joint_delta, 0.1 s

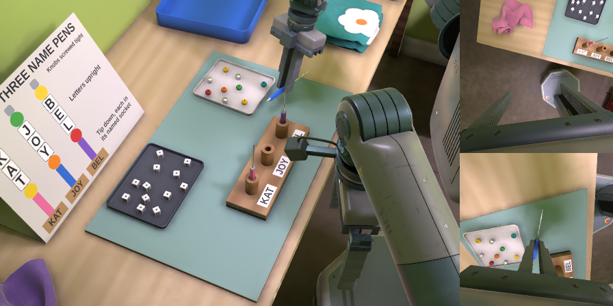R joints 108 75 -120 141 -101 65 21, 413 -314 62, 15 19 -97, -71 70 3, 12. L joints 131 62 -93 133 127 -101 74, 363 298 332, 0 0 -100, 0 -100 0, 128. Torso joints 625. Base. Camera 513 771 1098, 2 -64 -77, -100 -3 0

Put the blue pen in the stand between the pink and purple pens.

R573423543417751591567497 L499500500499499500499500 B500500500
